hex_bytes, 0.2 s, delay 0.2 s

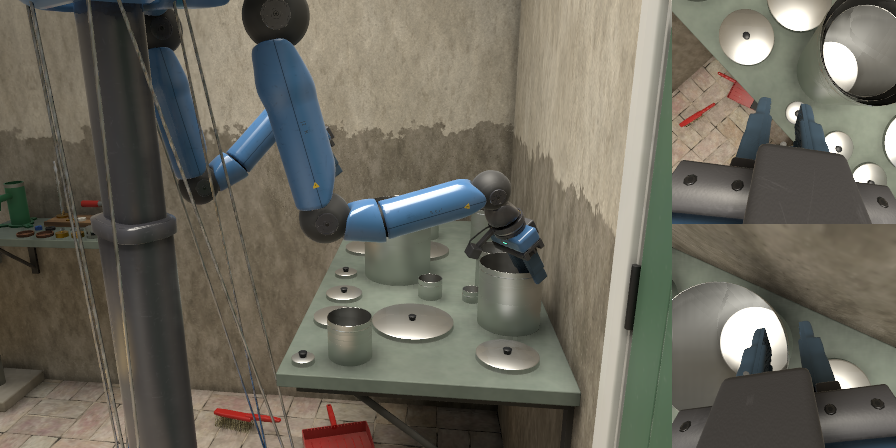R 394 442 1120, 48 85 22, 42 0 -91, 30. L -16 297 1554, 44 87 24, 48 0 -88, 26. Base. Camera 584, -1 28 96, 100 3 0

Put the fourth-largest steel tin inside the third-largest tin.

800800800800800800FFF800800800800800800B86800800800
